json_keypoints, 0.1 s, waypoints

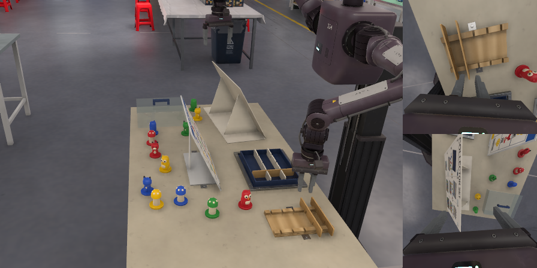R 495 -339 415, 0 0 -100, 95 31 0, 110. L 284 385 100, 0 0 -100, 97 -23 0, 24. Base. Camera 755 1404 840, -10 -88 -46, -99 10 3
{"right": {"points": [495.2, -339.3, 534.6, 433.4, -359.3, 414.6, 557.1, -319.3, 414.6]}, "left": {"points": [283.3, 384.6, 220.1, 305.3, 379.5, 100.2, 262.3, 389.8, 100.0]}, "base": [0.0, 0.0, 0.000]}

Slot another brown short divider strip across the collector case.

{"right": {"points": [495.8, -339.6, 534.3, 434.0, -359.8, 414.3, 557.6, -319.3, 414.3]}, "left": {"points": [275.9, 422.7, 222.0, 298.4, 422.0, 102.0, 254.2, 423.5, 101.9]}}
